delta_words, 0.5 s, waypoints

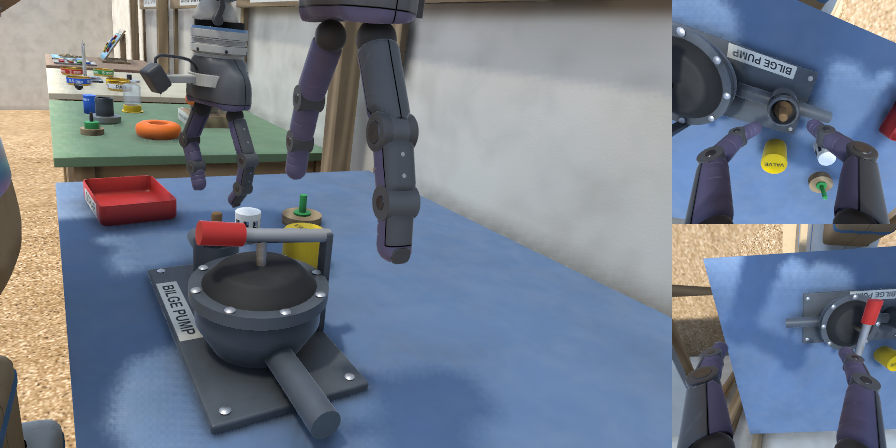R 8 85 295, 0 100 0, -40 0 92, 126, tips 0 -74 146, 0 74 147. L -125 174 570, 0 100 0, -76 -1 65, 52, tips 0 35 146, 0 -34 146. Base. Camera 305, 3 34 94, 100 -10 0

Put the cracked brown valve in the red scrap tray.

R right 0 tipaway 0 L right 1 down 25 away 1 tipaway 0 close 16t500494500i500506500 B500500500
